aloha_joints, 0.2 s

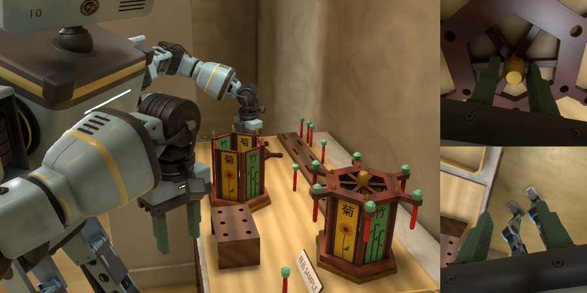R joints 109 50 -76 121 96 -102 99, 411 -218 266, 0 0 -100, -48 -88 0, 52. L joints 123 105 -127 95 -96 66 -133, 261 644 39, 0 -1 -100, 82 -57 0, 32. Torso joints 452. Base. Camera 692 -734 683, -34 85 -40, 93 35 -3
[2.154, 1.837, -2.213, 1.665, -1.670, 1.149, -2.313, 0.29, 1.908, 0.881, -1.321, 2.105, 1.670, -1.780, 1.730, 0.47, 0.452, 0.000, 0.000, 0.000]

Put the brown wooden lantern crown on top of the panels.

[2.153, 1.837, -2.213, 1.665, -1.669, 1.149, -2.313, 0.00, 1.908, 0.881, -1.321, 2.105, 1.670, -1.780, 1.730, 0.47, 0.452, 0.000, 0.000, 0.000]
